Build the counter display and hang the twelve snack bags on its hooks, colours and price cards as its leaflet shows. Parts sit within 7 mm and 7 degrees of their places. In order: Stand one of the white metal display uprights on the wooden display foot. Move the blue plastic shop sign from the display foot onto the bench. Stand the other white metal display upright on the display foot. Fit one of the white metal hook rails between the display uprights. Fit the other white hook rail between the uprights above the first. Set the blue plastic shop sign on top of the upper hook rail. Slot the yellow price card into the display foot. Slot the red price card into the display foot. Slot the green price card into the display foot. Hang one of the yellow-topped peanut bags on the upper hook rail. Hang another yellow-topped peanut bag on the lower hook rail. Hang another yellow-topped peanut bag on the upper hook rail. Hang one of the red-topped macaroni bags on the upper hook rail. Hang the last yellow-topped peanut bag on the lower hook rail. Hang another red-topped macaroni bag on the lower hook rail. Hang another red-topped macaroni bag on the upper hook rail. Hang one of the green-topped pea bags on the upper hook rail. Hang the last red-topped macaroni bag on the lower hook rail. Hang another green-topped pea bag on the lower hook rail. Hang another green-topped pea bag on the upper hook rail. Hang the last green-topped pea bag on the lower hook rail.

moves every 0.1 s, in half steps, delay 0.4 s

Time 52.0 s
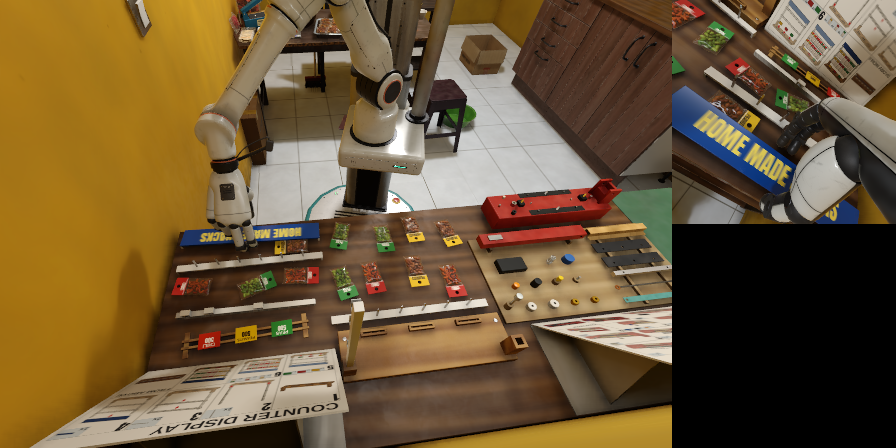C552 R438677379497599515513516402073t521519677i534614678m509613678r486557594l470555585e496549454

R485482481520518531500t500510500i500495500m500495500
R470488467517522539500t500504500i500496500m500496500
R457484458505520541500t500504500i500497500
R450476448494514541500t500503499i500499500m500497499r500500499
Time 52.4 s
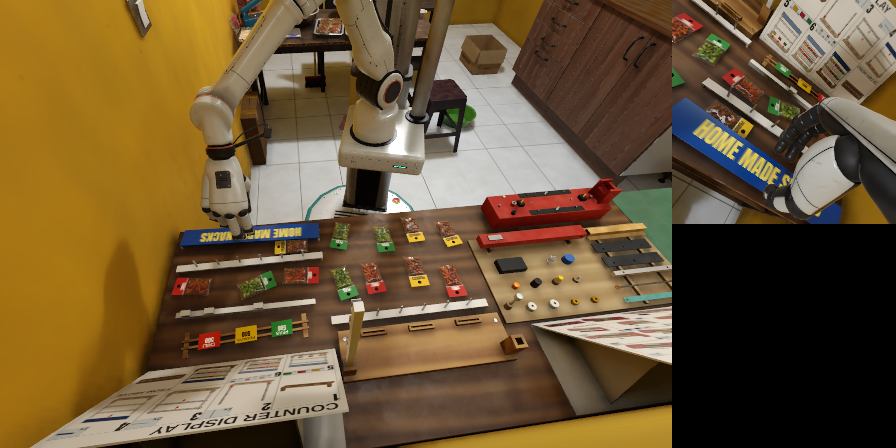C552 R438666379495598517511517402044t522533677i534598678m509597678r486557594l470555585e500545457

R450472440487510539500t500502500i500499500m500499500r500501500
R458470433483506535500t500503499i500499500m500498500r500500499
R465470426479502530500t500507498i500496499m500497499r500501497l500501497
R471470426476498524500t499500500i500499500m500501500r500500501l501500500
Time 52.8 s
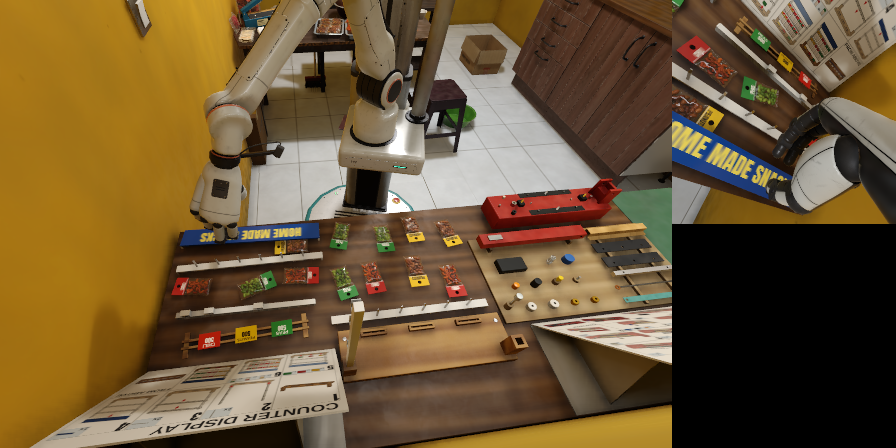C552 R429662372472592527489525404030t522540677i534592678m509591678r486557594l470555585e506544454

R483476437478494517500r500500501l500500501
R493482447481492512500t500496501m500502501
R496484455484492509500
R495484456484492506500
